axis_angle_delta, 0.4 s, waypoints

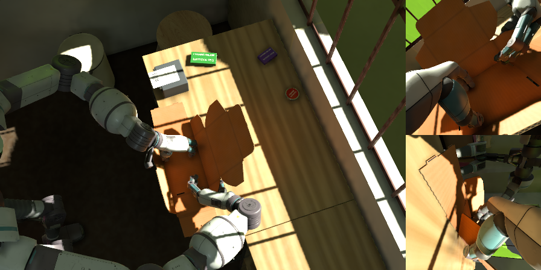R 757 -94 814, 10 82 -57, -96 23 16, 64, tips 22 15 154, 30 100 154, 6 100 154. L 686 49 792, 0 1 -100, -100 5 0, 74, tips 19 -10 153, 30 -105 154, 5 -104 154. Base. Camera 618 -657 2644, 9 38 -92, 95 -30 -3

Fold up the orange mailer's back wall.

right position: -1.1 -0.1 -0.8; rotation: 0.00 -0.93 0.35 16.9; gripper: 4.7; thumb: -0.2 1.0 0.0; index: 0.0 0.0 0.0; middle: 0.0 0.0 0.0
left position: -0.1 0.2 -1.5; rotation: 0.53 0.83 0.18 1.2; gripper: 7.5; thumb: 0.2 -0.1 0.0; index: -0.1 -0.1 0.0; middle: 0.0 0.0 0.0
base: 0.0 0.0 0.0
